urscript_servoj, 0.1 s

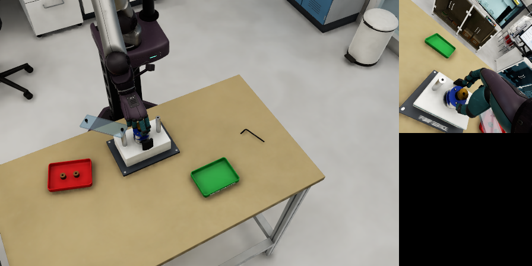R joints 52 19 38 115 8 15 -30, 513 -96 146, 0 0 -100, 100 7 0, 51, tips 15 14 124, 24 79 125, 6 80 126, -10 41 62, -21 40 56. Torso joints 671. Base. Camera 1347 -325 1255, -52 29 -80, 43 90 5
servoj([0.9029, 0.3372, 0.6568, 2.0087, 0.1339, 0.2636, -0.5280])
rq_move(121)
set_thumb([0.015, 0.014, 0.124])
set_index([0.024, 0.079, 0.125])
set_middle([0.006, 0.080, 0.126])
set_ring([-0.010, 0.041, 0.062])
set_little([-0.021, 0.040, 0.056])
set_torso([0.671])
set_base([0.000, 0.000, 0.0000])

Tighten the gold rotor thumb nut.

set_thumb([0.015, 0.013, 0.124])
set_index([0.024, 0.080, 0.125])
set_ring([-0.010, 0.041, 0.064])
set_little([-0.022, 0.040, 0.058])
set_base([0.000, 0.000, 0.0002])
